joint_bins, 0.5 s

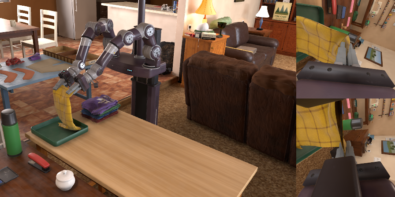R joints -14 31 48 66 17 -29 -98, 676 -66 1055, 89 8 -45, 45 -1 89, 7. L joints -15 23 66 48 21 -22 -103, 677 54 1063, 89 -10 -44, 45 -1 90, 7. Torso joints 801. Base. Camera 1645 1269 1711, -75 -52 -40, -58 81 5

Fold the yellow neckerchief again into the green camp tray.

125 83 146 150 133 124 124 11 124 83 140 159 134 121 124 18 126 128 128 128
